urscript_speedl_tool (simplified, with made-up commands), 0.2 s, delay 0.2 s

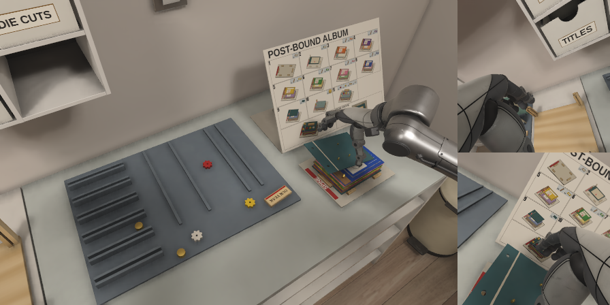R 294 605 578, -10 99 -2, -42 -2 91, 104, tips 8 -20 127, 25 122 129, 7 122 130, -11 124 126. L -395 307 127, 0 100 0, 81 0 -59, 104, tips 9 10 133, 25 -112 135, 7 -113 135, -11 -113 131. Base. Camera 1473, 0 74 67, 100 0 0

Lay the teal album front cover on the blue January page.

right: speedl(in_tool([-0.004, -0.002, 0.043, 0.00, 0.00, 0.00]), a=5)
right: rq_move(0)
right: set_thumb([0.000, 0.000, 0.000])
right: set_index([0.000, 0.000, 0.000])
right: set_middle([0.000, 0.000, 0.000])
right: set_ring([0.000, 0.000, 0.000])
left: speedl(in_tool([0.000, 0.000, 0.000, 0.00, 0.00, 0.00]), a=5)
left: rq_move(0)
left: set_thumb([0.000, 0.000, 0.000])
left: set_index([0.000, 0.000, 0.000])
left: set_middle([0.000, 0.000, 0.000])
left: set_ring([0.000, 0.000, 0.000])
set_base([0.000, 0.000, 0.00])
